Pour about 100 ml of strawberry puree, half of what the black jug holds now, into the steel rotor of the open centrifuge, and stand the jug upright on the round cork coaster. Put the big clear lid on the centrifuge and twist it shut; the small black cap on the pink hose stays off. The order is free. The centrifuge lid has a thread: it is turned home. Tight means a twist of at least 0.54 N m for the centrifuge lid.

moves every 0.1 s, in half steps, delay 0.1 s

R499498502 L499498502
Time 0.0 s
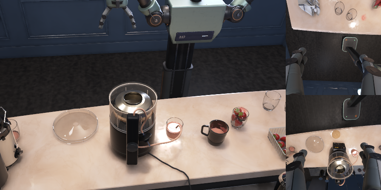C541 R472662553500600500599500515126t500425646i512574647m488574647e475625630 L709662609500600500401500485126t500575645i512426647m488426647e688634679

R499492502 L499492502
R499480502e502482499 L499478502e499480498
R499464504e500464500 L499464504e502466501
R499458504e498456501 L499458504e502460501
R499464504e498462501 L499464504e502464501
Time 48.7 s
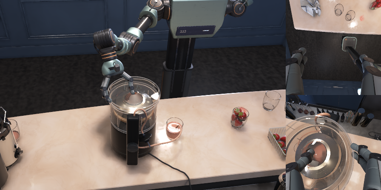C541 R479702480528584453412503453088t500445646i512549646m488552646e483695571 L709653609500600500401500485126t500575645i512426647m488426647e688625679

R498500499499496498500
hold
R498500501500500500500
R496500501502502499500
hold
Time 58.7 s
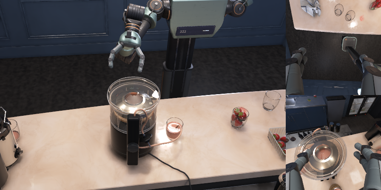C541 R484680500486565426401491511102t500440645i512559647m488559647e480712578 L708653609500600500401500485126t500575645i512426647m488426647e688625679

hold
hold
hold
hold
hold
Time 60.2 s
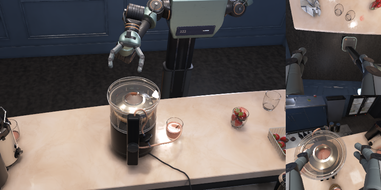C541 R484680500486565426401491511102t500440645i512559647m488559647e480712578 L709653609500600500401500485126t500575645i512426647m488426647e688625679

done
